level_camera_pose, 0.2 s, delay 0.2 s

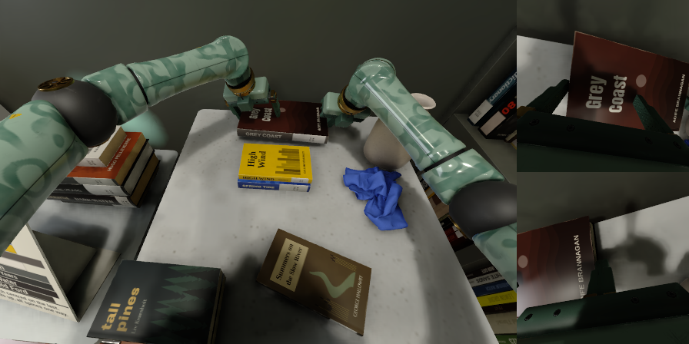R 210 402 505, -9 87 48, 99 13 -5, 0. L -1 388 530, 29 91 31, 95 -24 -20, 110. Base. Head 9 52. Camera 1189, 0 78 62, 100 0 0
R553601376491587548599513495000 L500597382529591531595476480110 B500500500 E500500

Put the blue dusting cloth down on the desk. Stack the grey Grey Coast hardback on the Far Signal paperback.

R547585374489587549599515496000 L499581380534589530593472477110
